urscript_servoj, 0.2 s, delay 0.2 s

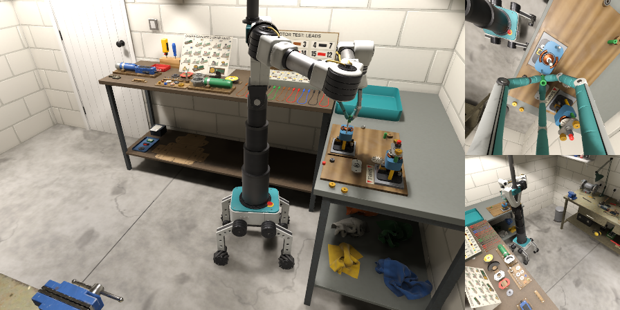R joints 79 54 -85 136 83 -92 98, 419 -164 1040, 0 0 -100, 96 -28 0, 8, tips 0 -9 199, 10 6 199, -9 5 199. Torso joints 478. Base. Camera 22 -1445 1658, -9 83 -54, 100 9 -2
servoj([1.3850, 0.9462, -1.4819, 2.3816, 1.4416, -1.6132, 1.7067])
rq_move(243)
set_thumb([0.000, -0.009, 0.199])
set_index([0.010, 0.006, 0.199])
set_middle([-0.009, 0.005, 0.199])
set_torso([0.478])
set_base([0.000, 0.000, 0.0000])

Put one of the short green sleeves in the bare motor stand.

servoj([1.3773, 0.9482, -1.4849, 2.3818, 1.4386, -1.6072, 1.7049])
rq_move(255)
set_thumb([0.000, -0.001, 0.196])
set_index([-0.004, -0.002, 0.193])
set_middle([0.003, -0.001, 0.194])
set_base([0.000, 0.000, 0.0001])
